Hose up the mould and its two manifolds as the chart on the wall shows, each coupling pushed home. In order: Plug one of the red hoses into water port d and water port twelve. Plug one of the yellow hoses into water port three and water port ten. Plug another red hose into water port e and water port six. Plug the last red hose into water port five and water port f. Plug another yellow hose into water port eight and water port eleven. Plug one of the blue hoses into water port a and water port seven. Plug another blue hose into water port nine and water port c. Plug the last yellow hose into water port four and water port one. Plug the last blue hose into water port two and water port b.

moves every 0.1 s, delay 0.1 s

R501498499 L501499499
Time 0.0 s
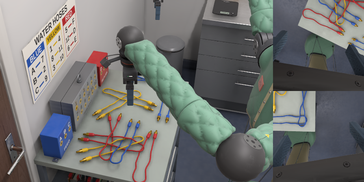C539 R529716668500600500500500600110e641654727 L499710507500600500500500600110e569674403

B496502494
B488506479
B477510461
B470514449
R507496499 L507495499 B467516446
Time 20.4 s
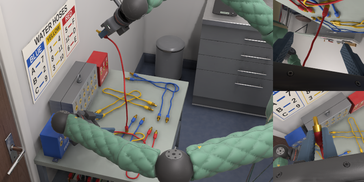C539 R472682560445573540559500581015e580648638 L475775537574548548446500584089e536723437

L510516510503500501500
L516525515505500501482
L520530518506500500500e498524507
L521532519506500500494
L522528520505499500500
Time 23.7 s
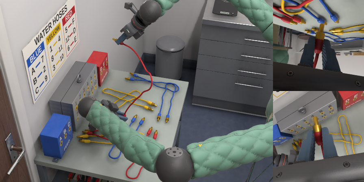C539 R486716601441578521548513587015e596668690 L492782557562568540460484590015e536719438

R510544545494495500500e522541542 L488480548496510531500
R505548541493494499500e519541535 L487486549498509532500
R498553534493494499500e514543528 L486495550500508533500
R493557529493493499500e509544522 L485501551502508533500
R490559526493493499500e505544517 L486510551504507533500
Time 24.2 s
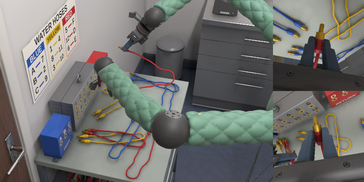C539 R490742624440580506539523589015e610688712 L484773582520594527488475596015e533699456

R488558525493493499500e504541514 L486517550506506531500
R487557524493493499500e502539510 L486524547507506528500
R486554522493493499500e499536506 L485528543508505525500
R484546516495494499500e491530499 L485528535508503520500
R481537510496496499500e484525493 L483525528507502515500
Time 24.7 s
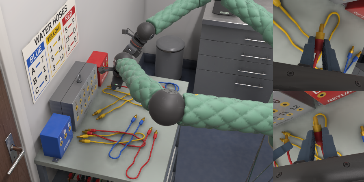C539 R483774639443581488528534590015e615708720 L476784609473589537516466593015e531695474

R480527503498498500500e480520489 L483522518505502509500
R482518499499499500500e480517488 L484518510503501505500
R487510498e483510489 L488512506
R492505499 L494507503501500502500
R497501499500499500500 L498502501
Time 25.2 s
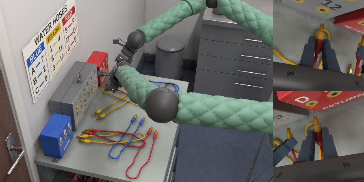C539 R473788642444581482525537589015e609716717 L467794620460580544524463590015e528702484

hold
hold
hold
R501499498
hold
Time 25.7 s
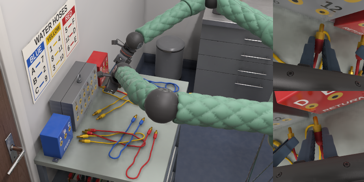C539 R472789642445581481524537590015e608716717 L467795620459580545525463589015e528703484

L501499498
L501499497
hold
hold
hold
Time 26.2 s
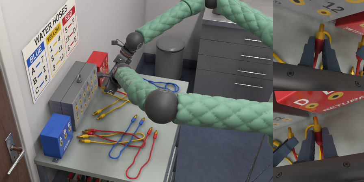C539 R472789641445581481524537590015e608716717 L466796620459580545525462589015e528703484

R496498500500500501500 L497498500
R491498501 L492498501500499500500
R489498501 L489498502
R489498502 L488498502
R490498502 L491498501
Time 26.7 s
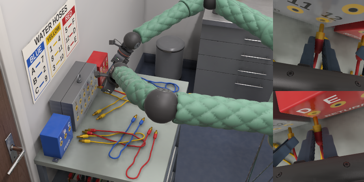C539 R468789642444581481524538590015e606717716 L462796621459580544524463590015e528704485

R493498501 L494498500
L497498500
hold
hold
R496498500 L496498501
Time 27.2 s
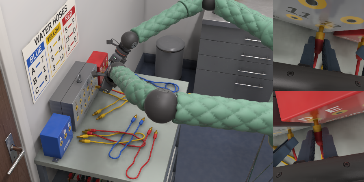C539 R465789643444581481524538590015e605718714 L460795621459580544524463590015e528705487

R493498501 L493498501
R492498502 L491498502
R491498502 L491498502
R489498503e487502490 L489498503
R488498503e487502490 L487499503
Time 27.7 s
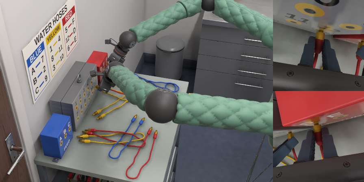C539 R463789643445581480524538590015e603718713 L459795622460581544523463590015e528706488

R489498503
hold
hold
R498498501500501502500 L498498500500500501500
R503498499500500501500 L503498498
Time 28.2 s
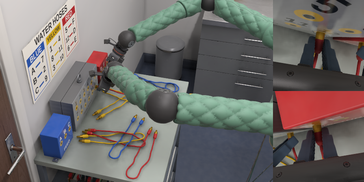C539 R463789643446582480524538590015e602718712 L458795622460581544524463590015e528708489

R504498499 L505498498500500500500
R504498499501500500515 L504498498500500500515
hold
hold
hold
